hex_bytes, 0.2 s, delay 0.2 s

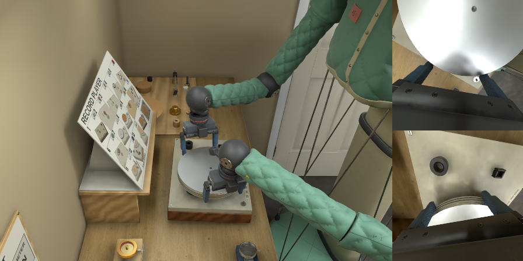R 45 853 966, 6 98 -17, 94 0 33, 110. L 120 853 753, -5 98 17, 94 -1 33, 110. Base. Camera 1790, 2 62 79, 100 -4 0

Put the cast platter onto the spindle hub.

80480683C8008008000007F67FE832800800800000800800800
